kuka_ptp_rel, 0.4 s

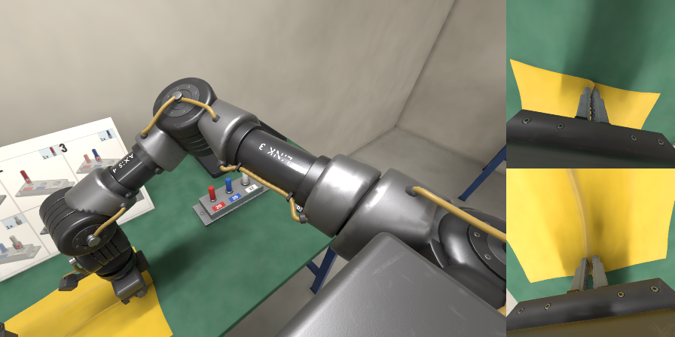R joints 96 -8 -115 92 -64 5 99, 445 37 13, 0 0 -100, 100 4 0, 9. L joints 100 37 -124 119 -62 -6 -99, 438 267 13, 1 0 -100, 100 3 1, 4. Torso joints 705. Base. Camera 114 -51 587, 59 -45 -67, -61 -79 0

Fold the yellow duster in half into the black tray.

R: PTP_REL {A1 -0.03, A2 -0.01, A3 0.02, A4 -0.03, A5 -0.01, A6 0.03, A7 -0.09}
R: GRIP(4.3)
L: PTP_REL {A1 -0.04, A2 0.19, A3 0.04, A4 -0.09, A5 0.13, A6 0.10, A7 -0.26}
L: GRIP(5.8)
